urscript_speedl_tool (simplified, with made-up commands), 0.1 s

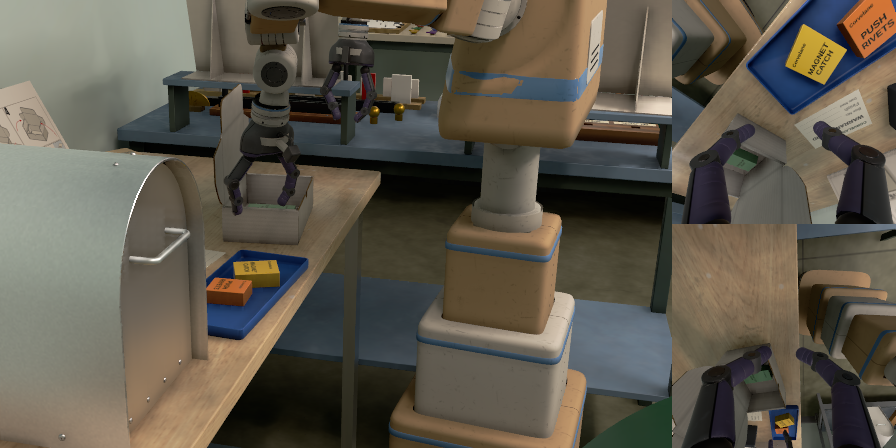R 30 405 1821, -5 99 -13, 94 0 -35, 28, tips 0 -23 146, 0 22 147. L -116 469 1437, -12 98 17, -81 0 -58, 68, tips 0 43 146, 0 -42 147. Base. Camera 580, 1 33 94, 100 -2 0

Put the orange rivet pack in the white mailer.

right: speedl(in_tool([0.000, 0.000, 0.000, 0.00, 0.00, 0.00]), a=5)
right: rq_move(199)
right: set_thumb([0.000, 0.000, 0.000])
right: set_index([0.000, 0.000, 0.000])
left: speedl(in_tool([0.203, 0.164, -0.035, 0.38, -0.20, 1.48]), a=5)
left: rq_move(115)
left: set_thumb([0.000, 0.000, 0.000])
left: set_index([0.000, 0.000, 0.000])
set_base([0.000, 0.000, 0.00])
